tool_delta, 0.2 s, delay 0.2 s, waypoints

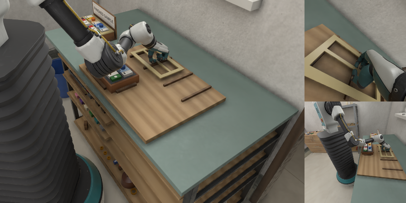R 52 710 1070, 0 100 0, 82 0 58, 0, tips 18 34 106, 19 56 108, 7 43 70, -10 40 62, -21 40 56. Base. Camera 743, 3 67 74, 100 -4 0

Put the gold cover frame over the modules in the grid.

R517493483500500500501t500506497i501494497m500500497r500500497l500500498 B500500500
